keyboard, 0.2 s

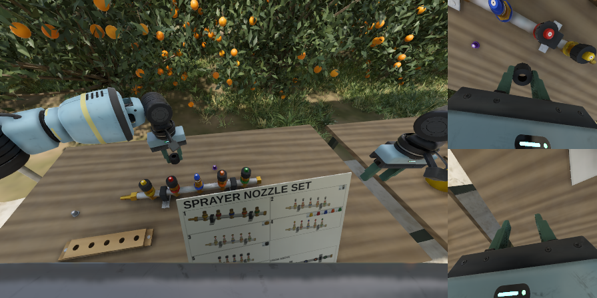R 479 401 265, 0 100 0, -100 0 1, 51. L -185 425 363, -1 100 1, -94 0 -34, 34. Base. Camera 568, 0 72 69, 100 0 0

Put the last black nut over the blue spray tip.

L> d29 r14 s22 q14 x34
